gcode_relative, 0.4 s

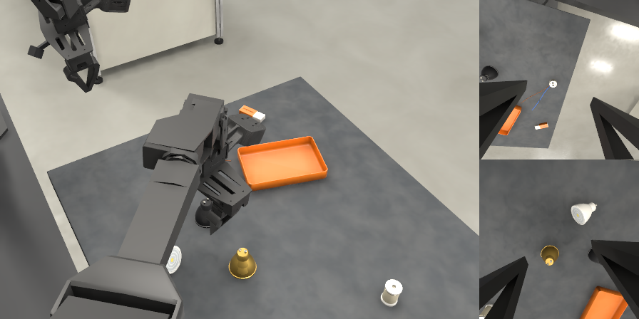R 366 -104 186, -7 5 -100, -29 95 7, 66. L 306 202 277, 12 12 -99, 2 99 12, 66. Camera 169 -558 808, 36 60 -72, 86 -51 0

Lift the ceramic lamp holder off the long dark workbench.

T1 G91 G1 X23.7 Y-18.8 Z-16.4 A6.9 B3.1 C12.9 S66.0
T2 G91 G1 X9.9 Y0.2 Z-24.9 A3.9 B-5.4 C4.4 S66.0
